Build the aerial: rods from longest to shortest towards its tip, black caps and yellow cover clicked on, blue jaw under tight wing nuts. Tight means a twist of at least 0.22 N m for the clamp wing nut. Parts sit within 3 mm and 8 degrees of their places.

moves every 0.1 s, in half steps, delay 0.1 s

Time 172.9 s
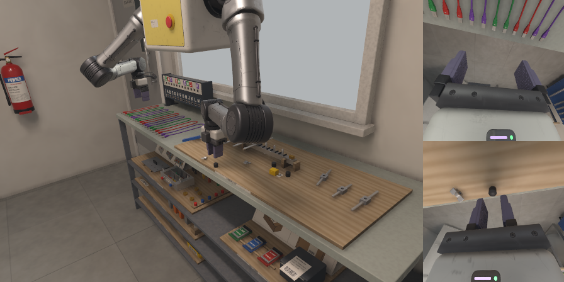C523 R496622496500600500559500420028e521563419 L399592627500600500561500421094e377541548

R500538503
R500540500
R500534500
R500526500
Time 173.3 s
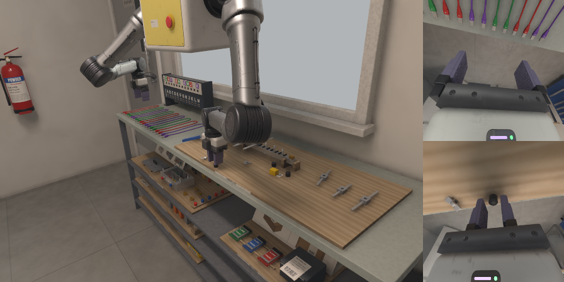C523 R496630497500600500559500419028e520564421 L399592627500600500561500421094e377541548

R500514500
R500506500
hold
R500500500500500500472
hold
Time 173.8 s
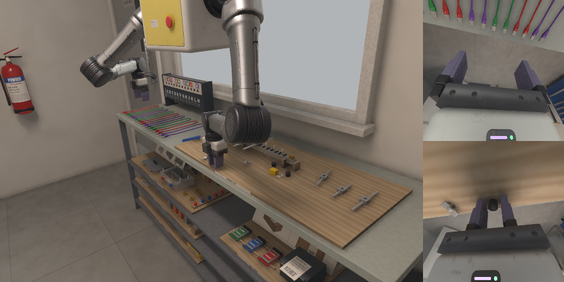C523 R497632497500600500559500419028e520564421 L399592627500600500561500421094e377541548

hold
hold
hold
hold
hold
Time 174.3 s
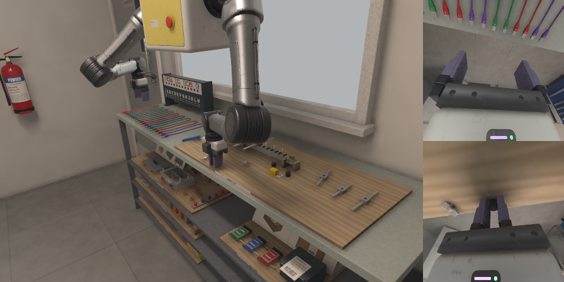C523 R496632497500600500559500419017e520564421 L399592627500600500561500421094e377541548

hold
R501476506
R502452514e505502504
R507440536
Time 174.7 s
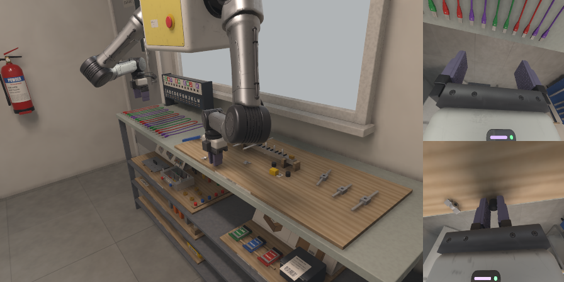C523 R497626498500600500559500419016e520564421 L399592627500600500561500421094e377541548

R512440560
R515452585
R518468600
R521478607
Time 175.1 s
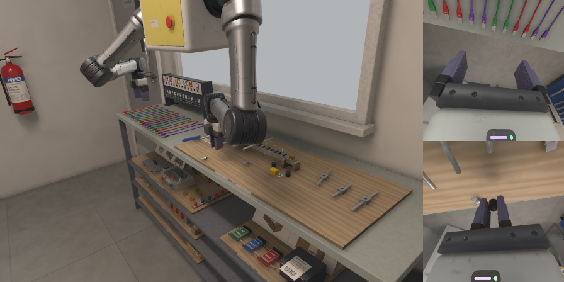C523 R500616514500600500559500419016e518570435 L399592627500600500561500421094e377541548

R522484608e499530606
R521488607e504524606
R521488607
R521488607
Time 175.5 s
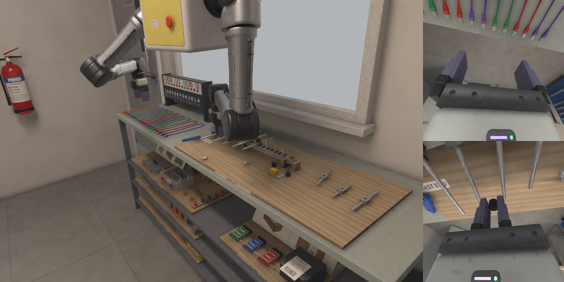C523 R504613538500600500559500419016e518576458 L399592627500600500561500421094e377541548

R521488607
R520490599
R517492586
R513500568
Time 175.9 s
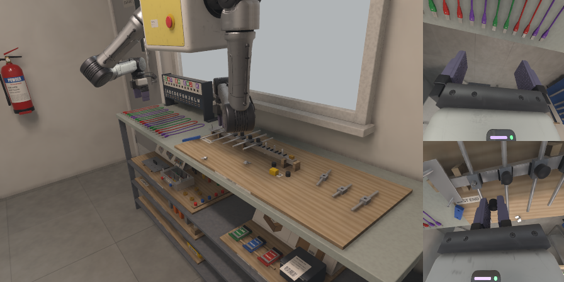C523 R509611559500600500559500419016e518576479 L399592627500600500561500421094e377541548

R509504547
R506504525
hold
hold
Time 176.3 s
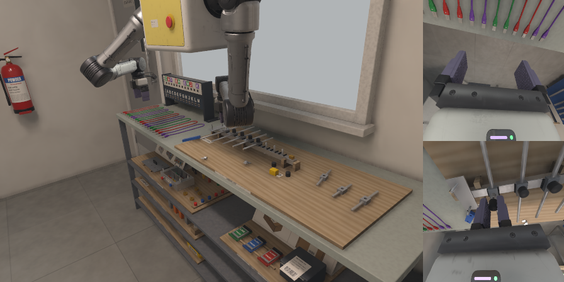C523 R510612566500600500559500419016e519575485 L399592627500600500561500421094e377541548

hold
R498506499
R498512499
R500516500
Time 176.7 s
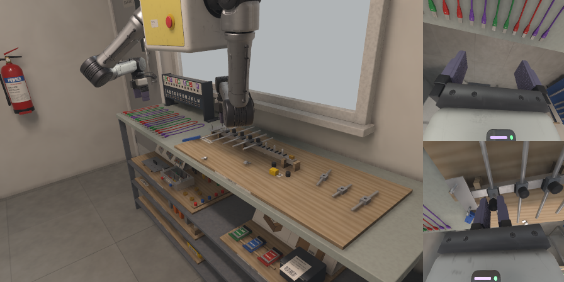C523 R510613565500600500559500419016e519575484 L399592627500600500561500421094e377541548

R500516500
R500516500
R501516498
R500512500
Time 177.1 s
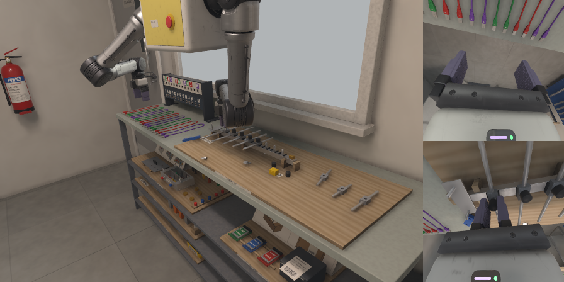C523 R510616565500600500559500419016e519575484 L399592627500600500561500421094e377541548

R500510500500500500510
R500506500500500500507
hold
hold
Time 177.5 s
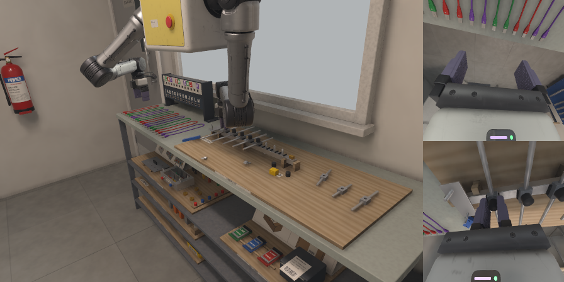C523 R510618565500600500559500419020e518575484 L399592627500600500561500421094e377541548

hold
hold
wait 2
R500492500e509500502
R500482500
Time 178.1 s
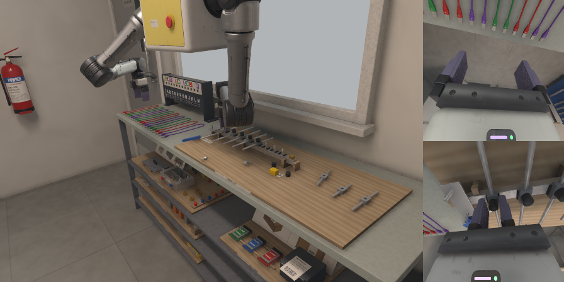C523 R510617565500600500559500419023e519575484 L399592627500600500561500421094e377541548

R500482500
R500486500
hold
hold
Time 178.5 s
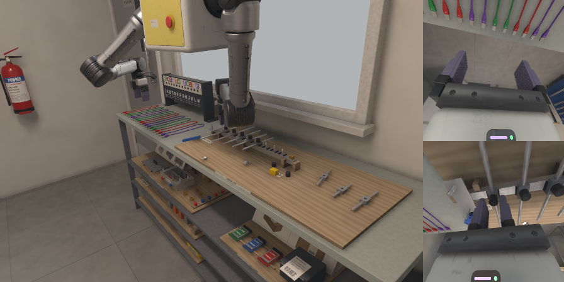C523 R510614565500600500559500419023e519575484 L399592627500600500561500421094e377541548

R500500500500500500476
hold
hold
hold
hold
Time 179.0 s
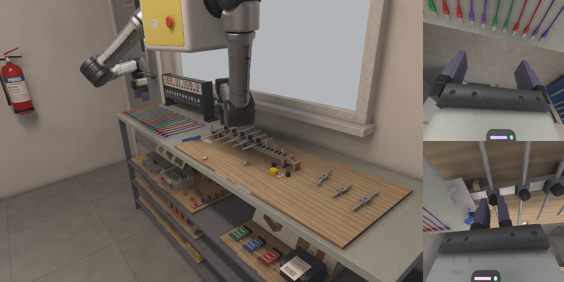C523 R510614565500600500559500419008e519575484 L399592627500600500561500421094e377541548

hold
R500502500
R500508500
R500514500
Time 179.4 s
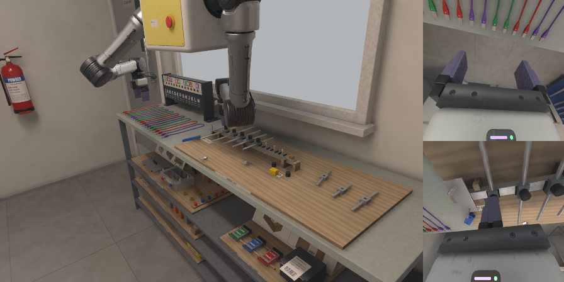C523 R510614565500600500559500419000e519575484 L399592627500600500561500421094e377541548

R500518500
R501522498
R501528498
R501530498
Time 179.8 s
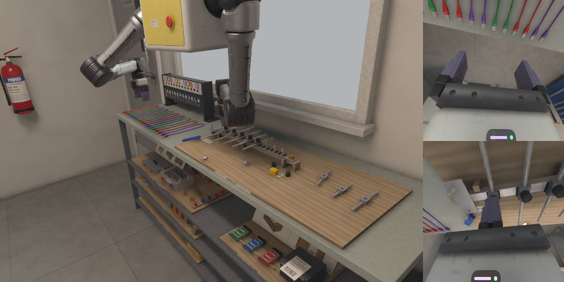C523 R510615566500600501559501419000e519575484 L399592627500600500561500421094e377541548

hold
hold
R501506498498500499528
R501482498
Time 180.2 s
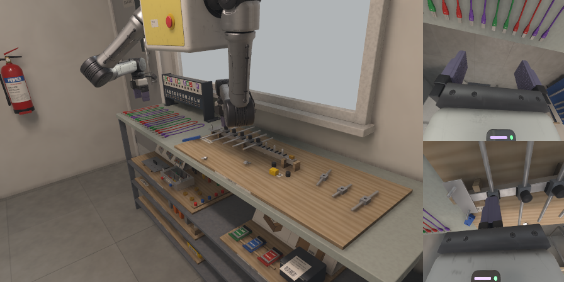C523 R510615566500600500559500419000e519575485 L399592627500600500561500421094e377541548

R501456498
R500444500
R500464500
hold
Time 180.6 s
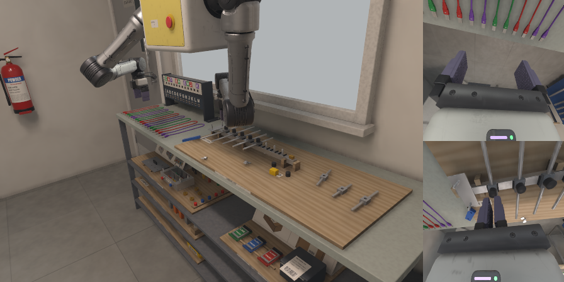C523 R510607565500600500559500419016e519575485 L399592627500600500561500421094e377541548

hold
hold
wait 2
B500504500
B500515500
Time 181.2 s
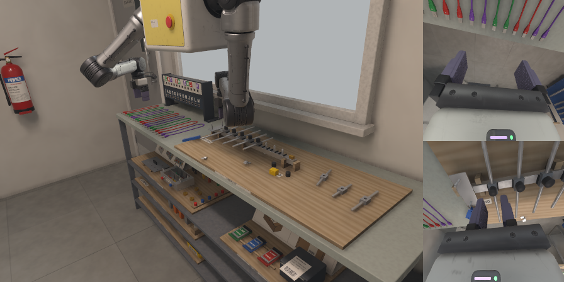C523 R510607565500600500559500419028e519575486 L399592627500600500561500421094e377541549

B501530500
B501544501
B501553501
B502557501
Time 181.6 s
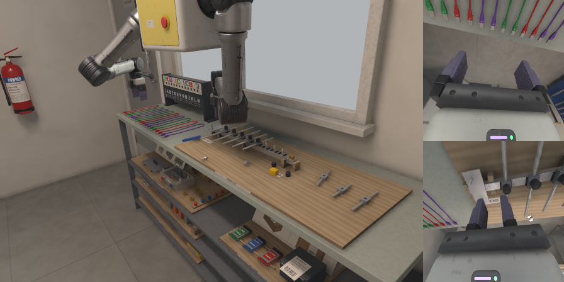C523 R502607577500600500559500419028e509575499 L390592638500600500561500421094e367541562

B502556501
R502500501 B501549501
B501538501
B501523500
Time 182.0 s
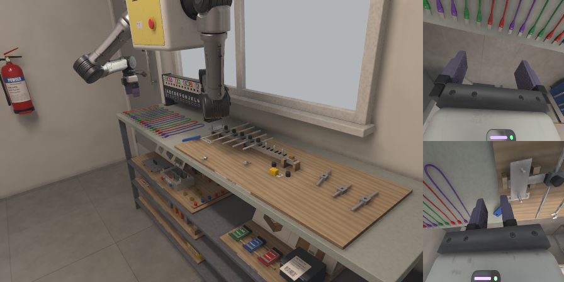C523 R487607596500600500559500419028e496575517 L376591657500600500561500421094e354541579

hold
hold
hold
hold
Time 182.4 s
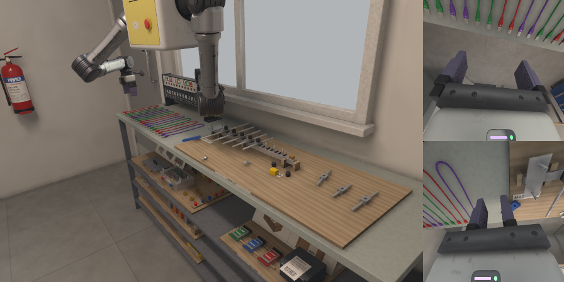C523 R486607598500600500559499419028e495575518 L374592659500600500561500421094e353541581

hold
hold
hold
R490508487496510499513
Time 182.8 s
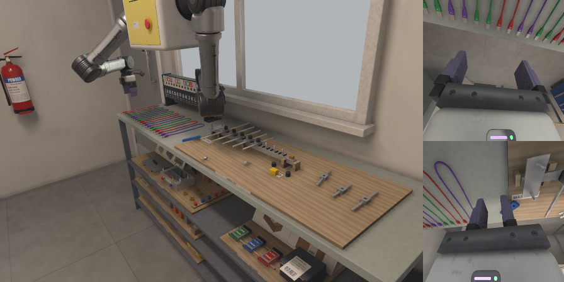C523 R486607598500600500559500419028e495575518 L374592660500600500561500421094e353541581

R479518471494524498500
R468526457490534497500
R462532448488542496500
R454536441485548496500
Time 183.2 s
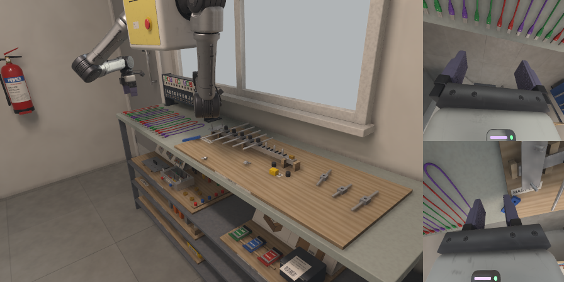C523 R481611592501600494543494410041e486575513 L374592660500600500561500421094e353541581

R451538436484552495500
R454534441484548495500
R463530450487540495500
R471524462490532497500e468492475
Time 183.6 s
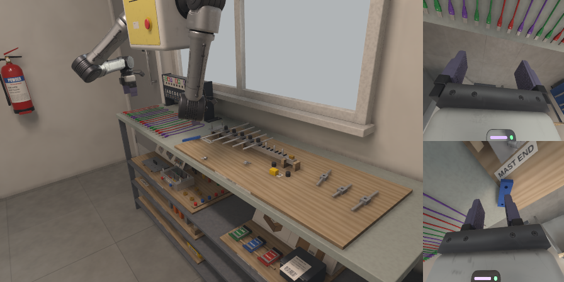C523 R471618579500598482508482402041e473573505 L374592660500600500561500421094e353541581

R479518471493524499500
R490508484496512499500
hold
hold
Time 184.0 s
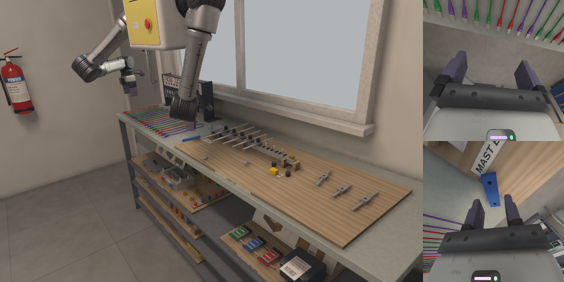C523 R467621574499597478493478403041e470572503 L374592660500600500561500421094e353541581

hold
R496514499500498487500
R494528498498496476500
R495538496497494475500
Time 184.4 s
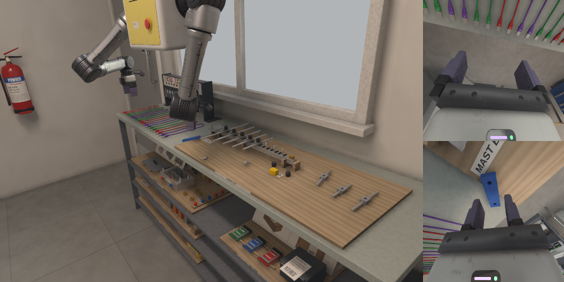C523 R467623574505597477493478403041e470572503 L374592660500600500561500421094e353541581

R499540494499496479500
R503538492500498487500
R505532491
R504518495
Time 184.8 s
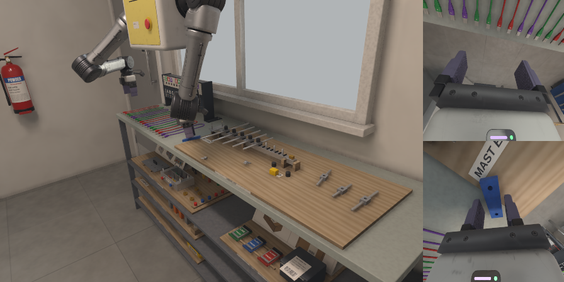C523 R467632572518595476492477403041e471572504 L374592660500600500561500421094e353541581

hold
R500500500
R500500500500500500460
hold
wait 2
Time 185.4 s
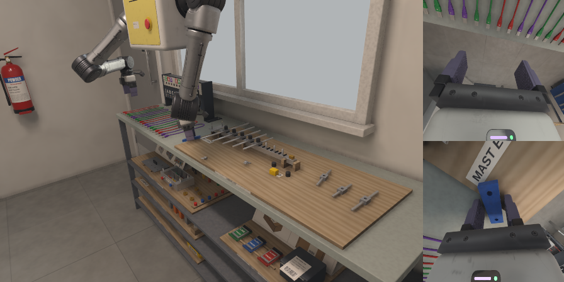C523 R467633572518595476492477403041e471572504 L374592660500600500561500421094e353541581

hold
hold
hold
hold
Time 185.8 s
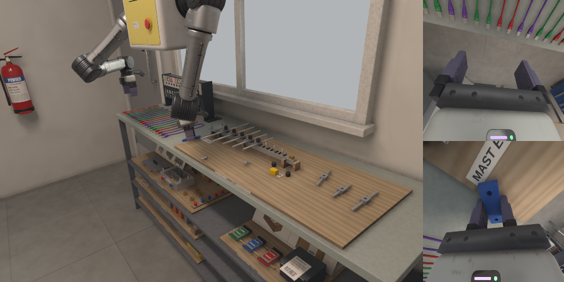C523 R467633572518596476492477403027e471572504 L374592660500600500561500421094e353541581

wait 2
R503478500500498500500
R509454502500494503500
R522438504503488505500e520506488
R537430508505480507500e535510487
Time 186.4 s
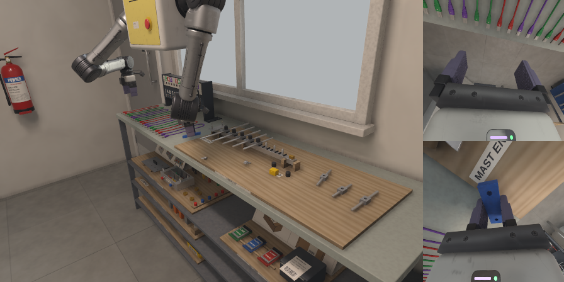C523 R469625573517596478497479402027e472573502 L374592660500600500561500421094e353541581

R559430513509466512500
R573436517510456516500
R584448520511450519500
R585458521511448519500
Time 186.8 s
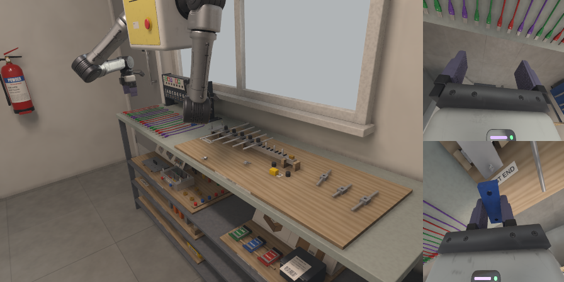C523 R484611576511599490529487405027e486576500 L374592660500600500561500421094e353541581

R582474518512452517500
R572492515510458516500e582502496
R549516513507470511500
R527530508505484507500
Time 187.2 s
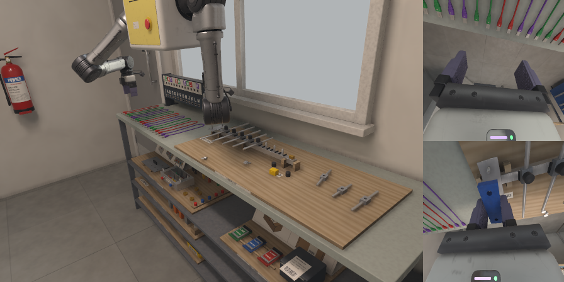C523 R499609579501600499557499418027e502576499 L375592660500600500561500421094e353541581

R507524501
R501508498
hold
hold
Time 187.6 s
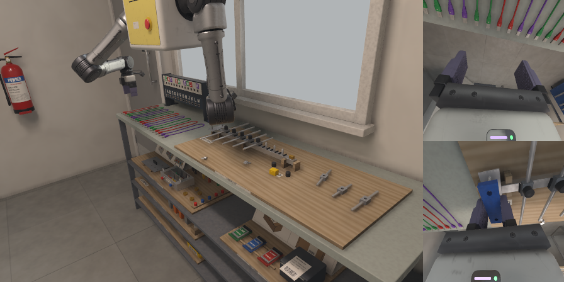C523 R500612579500600501559501419027e504576498 L374592660500600500561500421094e353541581

R499502502
R498506503
R499508502
R500508500
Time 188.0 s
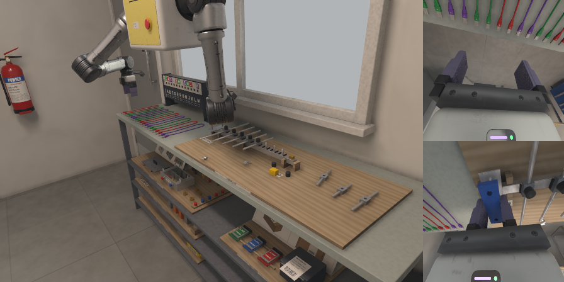C523 R500613580500600500559500419027e503576498 L374592660500600500561500421094e353541581

R500510500
R500510500
hold
hold
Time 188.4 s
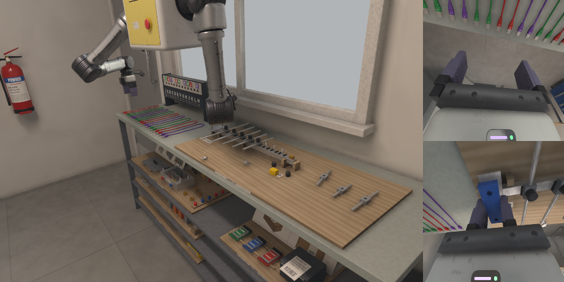C523 R500615580500600500559500419027e503576498 L374592660500600500561500421094e353541581

hold
R500510500
R500520500
R500524500
R500522500
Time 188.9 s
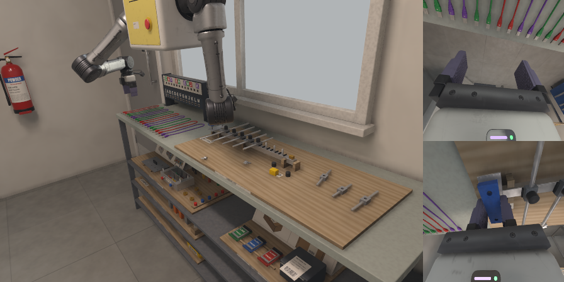C523 R500618580500600500559500419027e503576498 L374592660500600500561500421094e353541581

R500518500
R500514500500500500510
R500508500500500500507
hold
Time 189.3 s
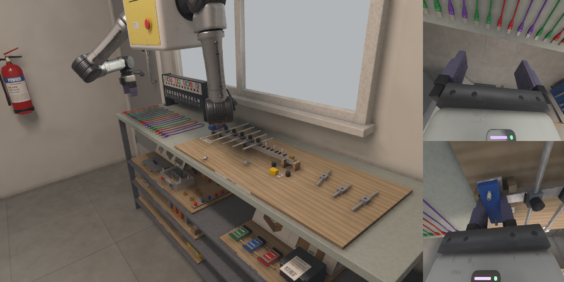C523 R500622580500600500559500419027e503576498 L374592660500600500561500421094e353541581

hold
hold
hold
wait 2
R498476499498502499500
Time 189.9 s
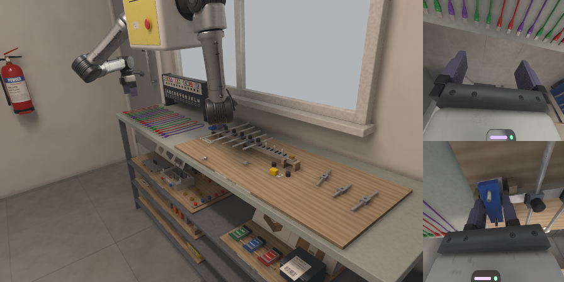C523 R500622580500600500559500419034e503576498 L374592660500600500561500421094e353541581

R496450492500504497512
R490434474501512493500
R484436449501524486500
R475460425500536477500e465494434
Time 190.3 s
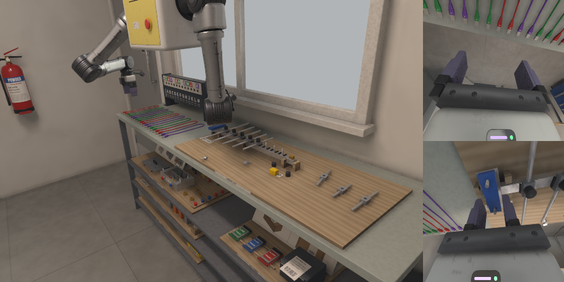C523 R498611576504600501553498415034e499576493 L374592660500600500561500421094e353541581

R467488406502546471500e455488414
R464508396502550468500
R466518395502550468500
R466522397503552467500
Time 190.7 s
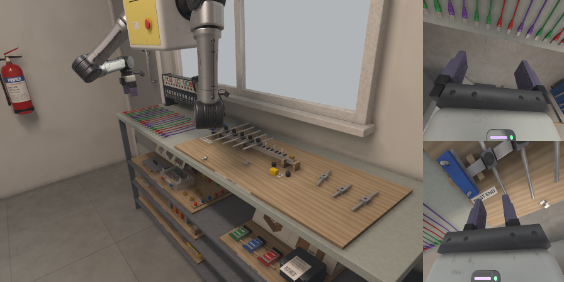C523 R491609556524597497521492403034e488572474 L374592660500600500561500421094e353541581

R465522399503552467500e445462421
R463524398502550468500e450460431
R468524399502548468500e436454435
R473526405502544471500e429452445
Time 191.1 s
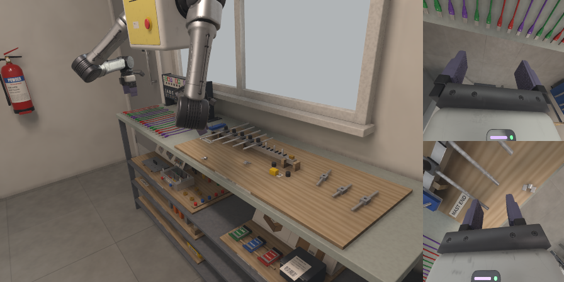C523 R484614534544589486482494402046e475563459 L374592660500600500561500421094e353541581

R478528417503538477500
R492530438501526483500
R504528460500516490500
R505518481
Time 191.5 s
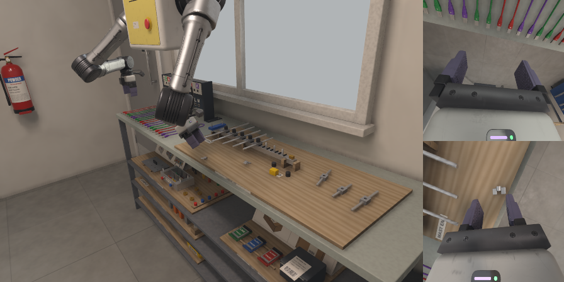C523 R480620518553581475458500409046e469557452 L374592660500600500561500421094e353541581

hold
R500500500500500500500
hold
R501502498500502500500
R508512496500506500500
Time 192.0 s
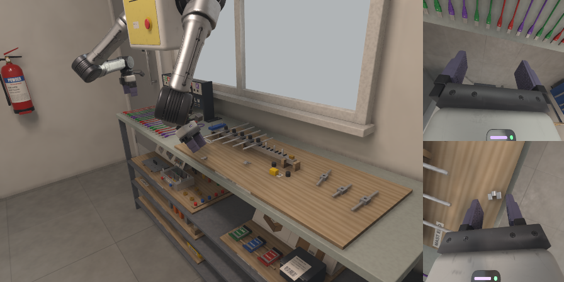C523 R481621516553581474456500410046e469557452 L374592660500600500561500421094e353541581

R515524494500512500500
R519530492500510500500
R520532490500506500500
R517528491
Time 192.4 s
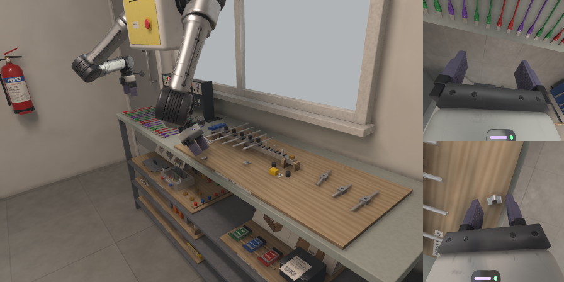C523 R484627515551581471450500413046e469558453 L374592660500600500561500421094e353541581

R513522493
R508514496
R502508497
R500504500
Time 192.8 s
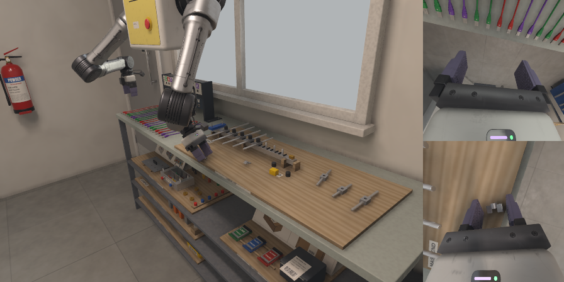C523 R487631513551581471450500414046e471559453 L374592660500600500561500421094e353541581

hold
R500502500499500502460
R500502500499500502460
R500504500500500500460
hold
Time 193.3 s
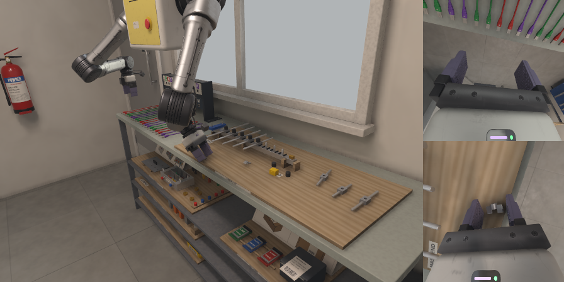C523 R487631513551581471450500414045e471559453 L374592660500600500561500421094e353541581

R502504501500498500460
R503504502500500500466
hold
hold
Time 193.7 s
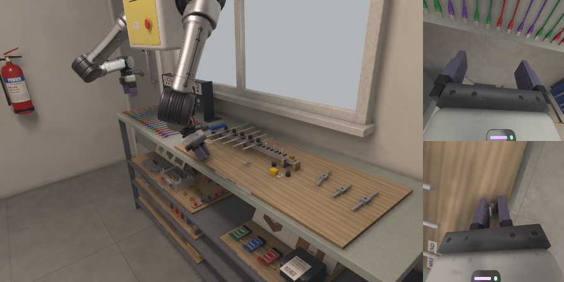C523 R486631514550581470449500414013e470559453 L374592660500600500561500421094e353541581

hold
hold
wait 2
R502478501e506498492
R503452505500498503500
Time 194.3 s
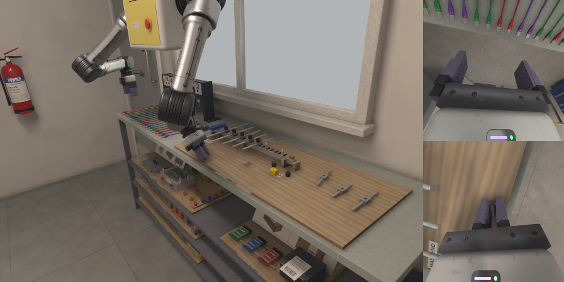C523 R486629514550581470449500414013e471559453 L374592660500600500561500421094e353541581

R508434519505500509500
R512430537511500519500
R518440562518500532500e514510508
R524454582525500543500e523524526
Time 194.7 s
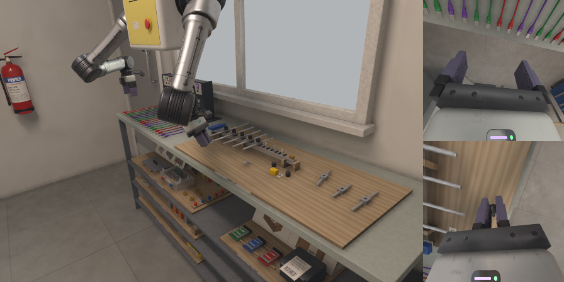C523 R489615521538590478450500414013e472558452 L374592660500600500561500421094e353541581

R529474596531500552500e525534543
R527488602533500559500e528538555
R527494605534500560500e535538563
R529492606534500560500e535538568
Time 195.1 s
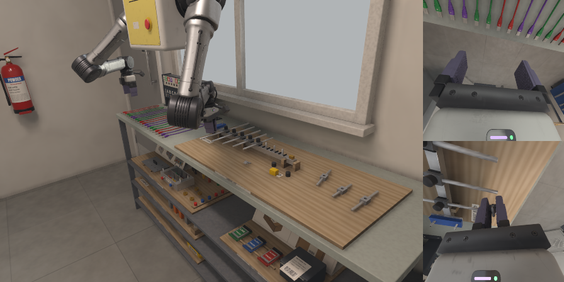C523 R495611543498600500450500413013e478566463 L374592660500600500561500421094e353541581

R528492603534500560500e536536574
R527490602536500561500e536534577
R527488602534500560500e537528582
R528488601534500557500
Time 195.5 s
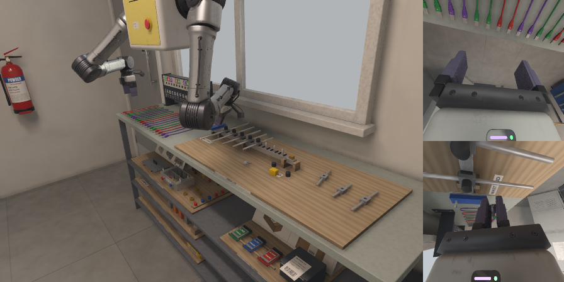C523 R501609565456586525450500413013e486573480 L374592660500600500561500421094e353541581

R527494592529502551500
R524502577525502543500
R515512555519500530500
R511520534511500519500
